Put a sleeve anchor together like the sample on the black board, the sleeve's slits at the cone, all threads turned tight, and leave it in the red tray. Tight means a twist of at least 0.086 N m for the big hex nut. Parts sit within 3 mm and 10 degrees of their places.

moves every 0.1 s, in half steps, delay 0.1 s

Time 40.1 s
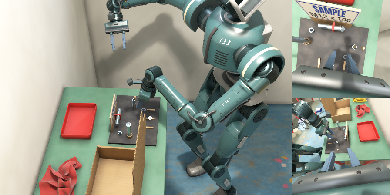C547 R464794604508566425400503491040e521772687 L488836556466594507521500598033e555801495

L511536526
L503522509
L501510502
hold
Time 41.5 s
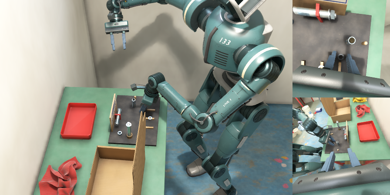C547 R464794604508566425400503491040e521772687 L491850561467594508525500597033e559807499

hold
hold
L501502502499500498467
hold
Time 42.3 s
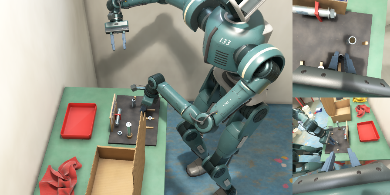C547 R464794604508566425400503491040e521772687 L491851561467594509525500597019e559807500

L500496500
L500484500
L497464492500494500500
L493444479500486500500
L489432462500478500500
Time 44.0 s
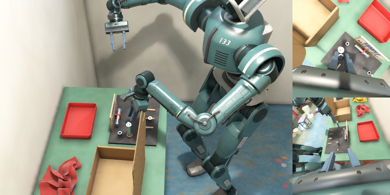C547 R464794604508566425400503491040e521772687 L480821521468594487463500593019e553787480

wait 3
L500500500
hold
hold
L492506496
L485512495
L481518494
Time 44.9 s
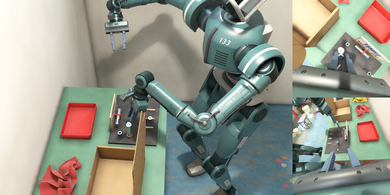C547 R464794604508566425400503491040e521772687 L479821521469594487463500593019e553787481

L481522494
L486524496
L496524499
L500520500
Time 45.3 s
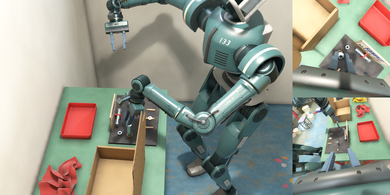C547 R464794604508566425400503491040e521772687 L475826520469594487463501593019e553788482

L500518500
L500510500
L500504500
hold
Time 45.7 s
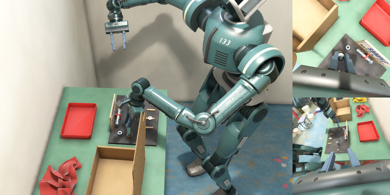C547 R464794604508566425400503491040e521772687 L475829520469594487463500593019e553789483

hold
L500500500500500500510
L500500500500500500506
hold
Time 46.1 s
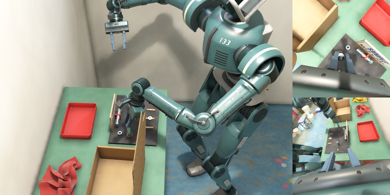C547 R464794604508566425400503491040e521772687 L475829520468594487463500593023e553789482

hold
L500494500
L500482500
L498466501498496505500
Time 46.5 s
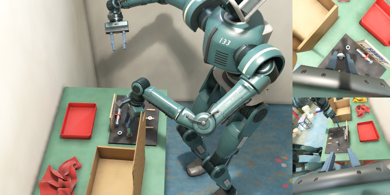C547 R464794604508566425400503491040e521772687 L475828520468594487463500593025e553789482

L496452501494490513500
L493446505488484519500
L491446512484482522500e482470504
L490460520484482522500e477462508
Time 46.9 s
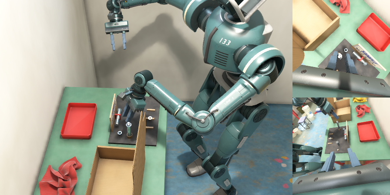C547 R464794604508566425400503491040e521772687 L474818520460589478455502589025e552786482

L488482525486484522500e476468517
L488508532486484522500e477478525
L490528531485482524500e475482532
L491540524483480525500e475486538
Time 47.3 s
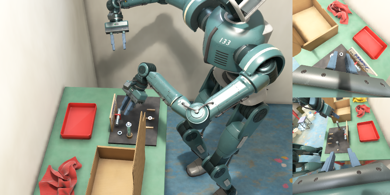C547 R464794604508566425400503491040e521772687 L472816526449578464444502583025e547779485

L493548515484478527500e477488542
L494556508486482522500e482492540
L497570503e488498532
L501576502e493500522
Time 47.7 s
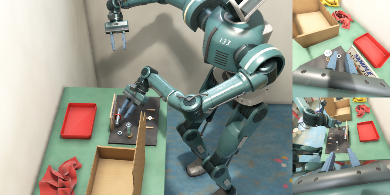C547 R464794604508566425400503491040e521772687 L470827529443564449433500574025e542777494

L502576499e491496522
L500562500e493500522
L500544500e497506516
L503528501e503512508
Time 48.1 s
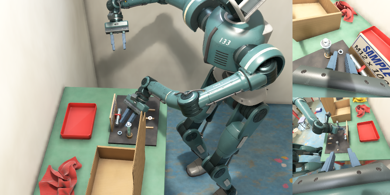C547 R464794604508566425400503491040e521772687 L470842529443564449433500574025e540777499

hold
L500504500
hold
hold
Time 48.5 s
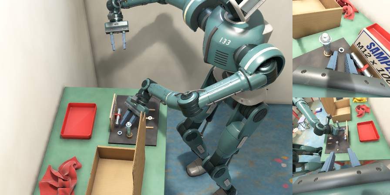C547 R464794604508566425400503491040e521772687 L470845529443565449433500575025e540778500

hold
L497504497501504502500
L490510491499506503500
L487516486
L484516484500502500500
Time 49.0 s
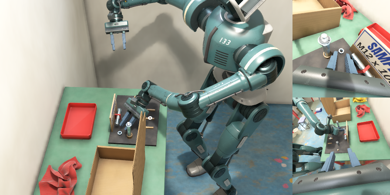C547 R464794604508566425400503491040e521772687 L469846528441564450435500576025e541779499

L482514485
L482512485
L485508488
L488502491
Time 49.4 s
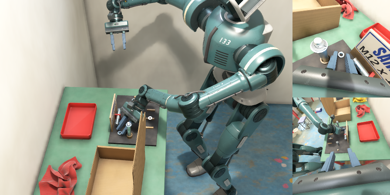C547 R464794604508566425400503491040e521772687 L465849525441564451436500577025e541780500

L494500496
L497500499
hold
L500500500
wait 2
L500500500500500500494
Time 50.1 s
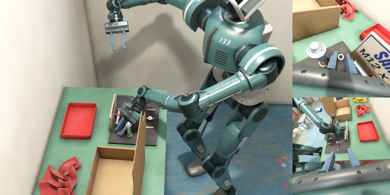C547 R464794604508566425400503491040e521772687 L464849524441564451436500577025e541780500

hold
L500500500500500500494
hold
L501500502
L510500509500500500494
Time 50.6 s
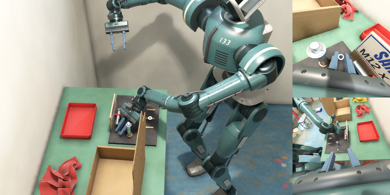C547 R464794604508566425400503491040e521772687 L464849524441564451436500577019e541780500

L519500519
L526500525
L530500532
L533502535
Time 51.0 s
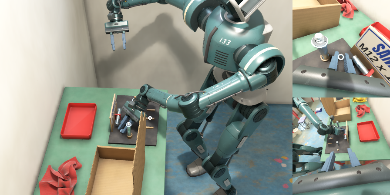C547 R464794604508566425400503491040e521772687 L468849527441564451436500577018e541781500

L533502535
L533500535
L533500533
L527500529
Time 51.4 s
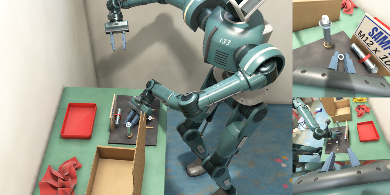C547 R464794604508566425400503491040e521772687 L475849535441564451436499577019e541782502

L521502522
L513500512
hold
L500500500
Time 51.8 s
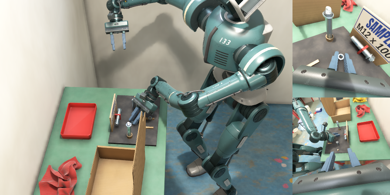C547 R464794604508566425400503491040e521772687 L480849540441564451436499577018e541783504

hold
L500500500500500500512
hold
hold
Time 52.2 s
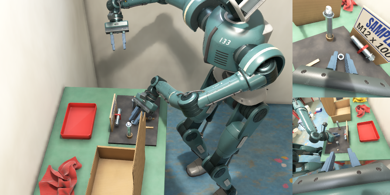C547 R464794604508566425400503491040e521772687 L480849540441564451436499577028e541783504

hold
hold
L500490500
L500480500502498499500
L500480500508492497500
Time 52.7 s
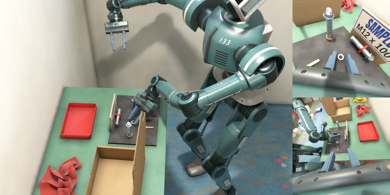C547 R464794604508566425400503491040e521772687 L480848540441564451436499577030e541783504

L503486501515484495500
L504488501521476493500
L504488501522474490500
L504488501522474490500
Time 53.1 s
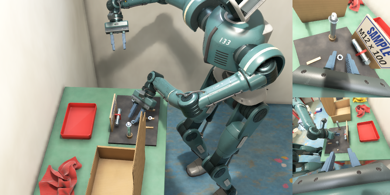C547 R464794604508566425400503491040e521772687 L480845540451572452426494567030e541782502

L504486501525474491500
L504486501525472491500
L504486501523474492500
L503486503523474492500
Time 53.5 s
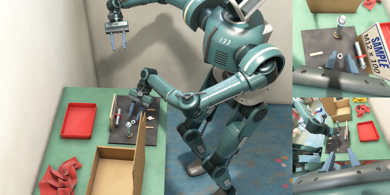C547 R464794604508566425400503491040e521772687 L481842540465583457414489549030e542782501

L503486501523474492500
L501486502523474492500
L501486502525474491500
L497488499525472491500
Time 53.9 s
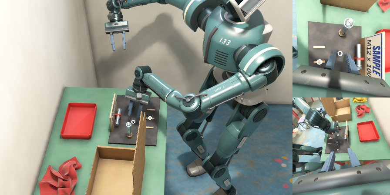C547 R464794604508566425400503491040e521772687 L482839540478592467405488529030e542782500

L497492497522474490500
L496500499522474490500
L496508499523474492500
L498516501523474492500
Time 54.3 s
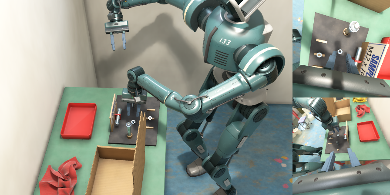C547 R464794604508566425400503491040e521772687 L481838540490597480401491508030e542783500

L498518501523474492500
L499516504523476492500
L501514504519478493500
L501514502511486496500
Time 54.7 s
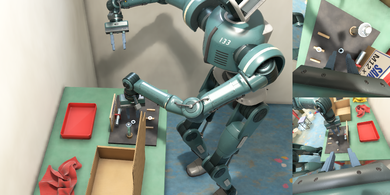C547 R464794604508566425400503491040e521772687 L481841540498600496401498488030e544786499

L500516500506494498500
L500512500
hold
hold
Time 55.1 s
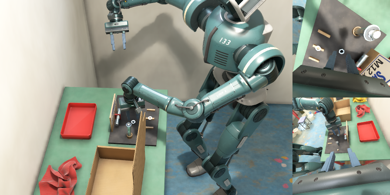C547 R464794604508566425400503491040e521772687 L481844541500600500401500483030e545787499

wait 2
L500508500
L499518498
L499526498
L499530498500498500500
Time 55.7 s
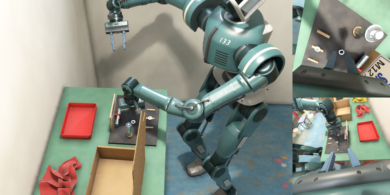C547 R464794604508566425400503491040e521772687 L481846540500600500401499484030e545788500

L500528500
L500520500
L500510500
hold
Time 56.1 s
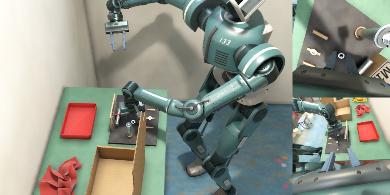C547 R464794604508566425400503491040e521772687 L481851540500600500402500483030e545790501

L500500500
hold
L499500498500500500470
hold
L500500500
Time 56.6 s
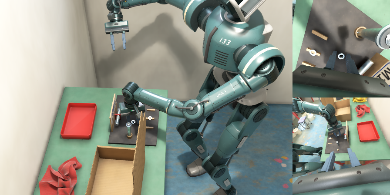C547 R464794604508566425400503491040e521772687 L481852540500600500402499483026e545790501

hold
L500498500
L500488500
L499472498
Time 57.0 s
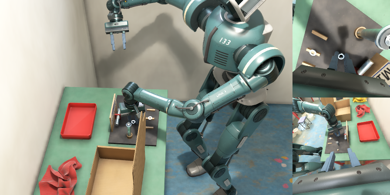C547 R464794604508566425400503491040e521772687 L481851540500600500402500483018e545790501

L496448495
L495426487
L492414471
L487412456
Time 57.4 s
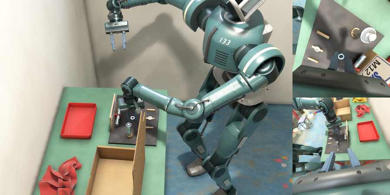C547 R464794604508566425400503491040e521772687 L480841539499600500402499483018e544786498

L484422448
L485438444
L491462455
L496484470
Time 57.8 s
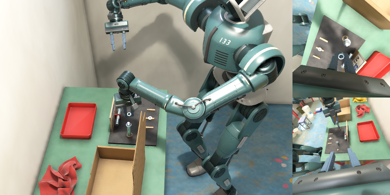C547 R464794604508566425400503491040e521772687 L477825528500600500402500483018e543778492

L499496485
L499500492
L499500498
hold
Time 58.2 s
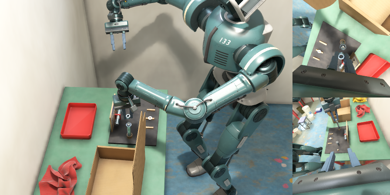C547 R464794604508566425400503491040e521772687 L477822524500600499402500483018e544776489

hold
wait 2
L499504492
L501510485
L502516480
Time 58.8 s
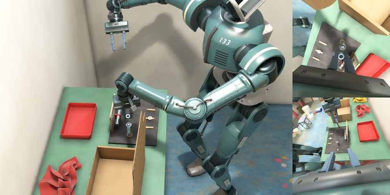C547 R464794604508566425400503491040e521772687 L476823523500600499402500483018e544776489

L501518485
L500518489
L501516496
hold
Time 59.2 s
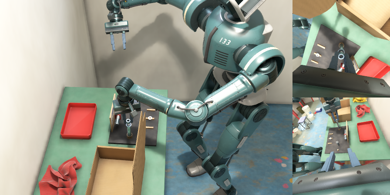C547 R464794604508566425400503491040e521772687 L477826520500600500402500483018e545778488

L500504500
hold
hold
L500504500500544500500
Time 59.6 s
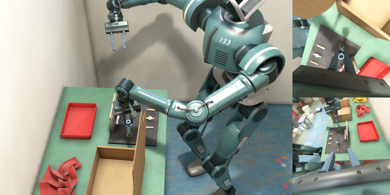C547 R464794604508566425400503491040e521772687 L477827520500600499402500483018e545778488

L498506501501588502500
L498506501501606502500
L498508501501608502500
L498508501501608502500
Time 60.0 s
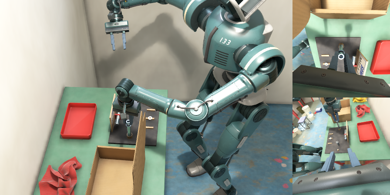C547 R464794604508566425400503491040e521772687 L477827520500600499409500542018e545776487

L500508500501608502500
L500508500501608502500
L498508501501608502500
L499508503501608502500
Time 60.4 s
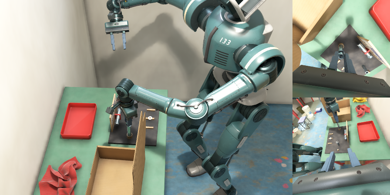C547 R464794604508566425400503491040e521772687 L477827520500600500466500594018e545774486

L501508502501606502500
L501508502501606502500
L498508501500608500500
L500508500500608500500
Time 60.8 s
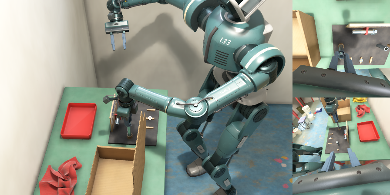C547 R464794604508566425400503491040e521772687 L477827520500600499543501590018e544772485

L501508502501608502500
L500506500501608502500
L500506500501608502500
L500506500501608502500
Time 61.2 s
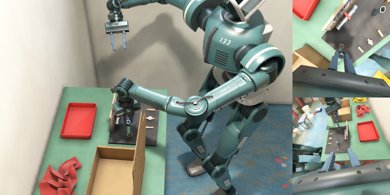C547 R464794604508566425400503491040e521772687 L477828520500600500594500533018e544770485

L500506500501608502500
L500506500501608502500
L500506500501608502500
L500506500501608502500
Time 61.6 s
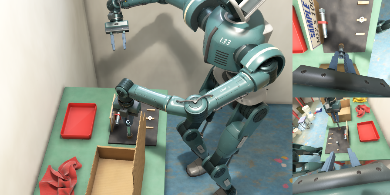C547 R464794604508566425400503491040e521772687 L477828520500600500590500456018e544768485

L498506501501608502500
L498504501501608502500
L498504501501608502500
L500502500501608502500
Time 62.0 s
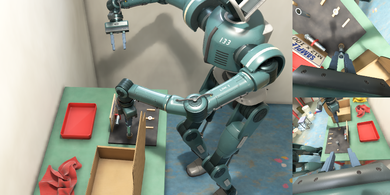C547 R464794604508566425400503491040e521772687 L477828520500600500532499405018e543767485

L498502501501600502500
L498502501501564502500
L498502501501524502500
hold
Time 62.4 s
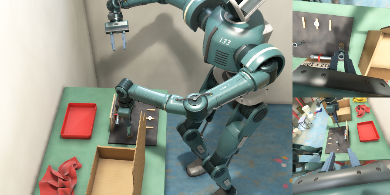C547 R464794604508566425400503491040e521772687 L477828520500600499475499403018e543766485

hold
L501502502501500502511
hold
hold
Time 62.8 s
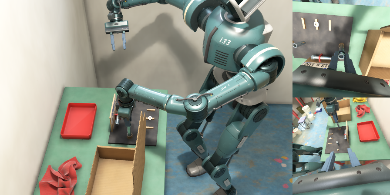C547 R464794604508566425400503491040e521772687 L477828520500600500474500403024e543766484

hold
L497498499500476500500
L497498499501432497500
L498498501501402497500e503510501
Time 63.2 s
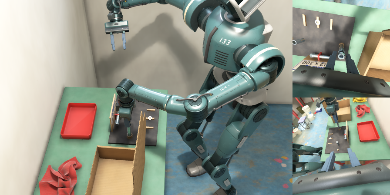C547 R464794604508566425400503491040e521772687 L477828520499600500487500401029e544766484

L501498502499394498500
L500498500499392498500
L500500500499392498500
L500502500499392498500
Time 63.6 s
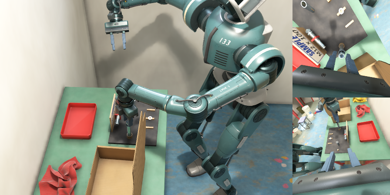C547 R464794604508566425400503491040e521772687 L477827520500600500562500421029e543767485

L500500500500392500500
L500500500500392500500
L500500500499392498500
L500500500501392497500
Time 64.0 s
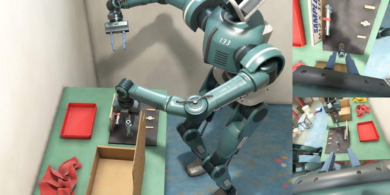C547 R464794604508566425400503491040e521772687 L477828520500600500599500490029e544768484

L500500500500390500500e503514501
L502500499499390498500
L502502499499392498500
L500500500499392498500
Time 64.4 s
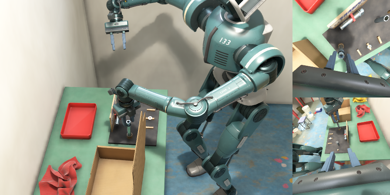C547 R464794604508566425400503491040e521772687 L477827520500600500576500565029e544770485

L500500500499392498500
L500500500499392498500
L500502500500392500500
L500500500500392500500
